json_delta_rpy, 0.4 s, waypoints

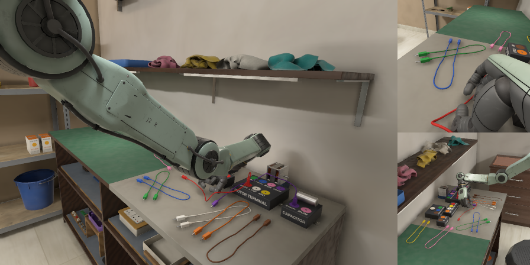R 646 -9 27, -45 19 -87, 38 93 0, 10, tips 22 36 129, 23 78 131, 8 52 90, -13 48 80. Base. Camera -123 -340 468, 87 42 -25, 45 -89 3

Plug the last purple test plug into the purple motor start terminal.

{"arm": {"position": {"x": -16.0, "y": -19.2, "z": -8.7}, "rotation": {"roll": -1.7, "pitch": -4.9, "yaw": 7.3}, "thumb": {"thumb_x": -0.3, "thumb_y": 0.0, "thumb_z": 0.3}, "index": {"index_x": -0.3, "index_y": -0.1, "index_z": -0.7}, "middle": {"middle_x": 0.0, "middle_y": 0.1, "middle_z": 0.2}, "ring": {"ring_x": 0.0, "ring_y": -0.2, "ring_z": -0.8}}}
